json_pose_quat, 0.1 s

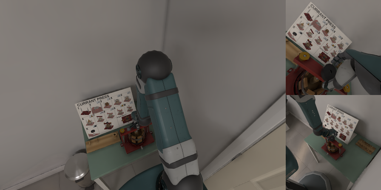R 488 -3 225, 0 0 -100, 100 -4 0, 65, tips 15 7 124, 24 86 125, 6 87 125. Base. Camera 15 143 1014, 64 -26 -72, -38 -93 0
{"arm": {"position": [0.488, -0.003, 0.225], "rotation": [0.001, 0.722, 0.691, 0.001], "gripper": 0.065, "thumb": [0.015, 0.007, 0.124], "index": [0.024, 0.086, 0.125], "middle": [0.006, 0.087, 0.125]}, "base": [0.000, 0.000, 0.000]}

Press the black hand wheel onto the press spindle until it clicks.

{"arm": {"position": [0.481, -0.003, 0.255], "rotation": [0.001, 0.723, 0.691, 0.001], "gripper": 0.064}}
